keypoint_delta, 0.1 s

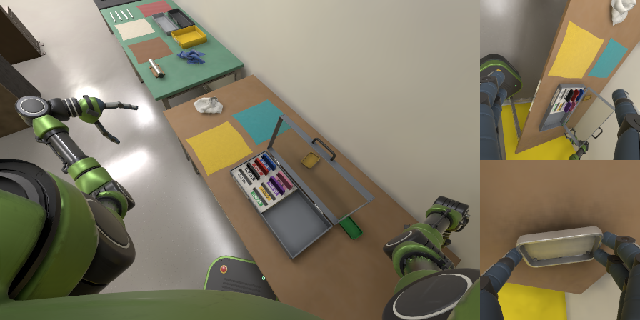R 737 878 129, 23 97 -9, 46 -3 89, 92, tips 0 -55 146, 12 57 147, -12 50 148. L -448 567 519, 50 84 21, 53 -49 69, 126, tips 0 75 145, 12 -74 147, -12 -74 147. Base. Camera 1749, 0 85 53, 100 0 0

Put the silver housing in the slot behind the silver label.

R496484512511497509490501486t500510501i500488501m500500500 L500500500499500500500500500 B500500500
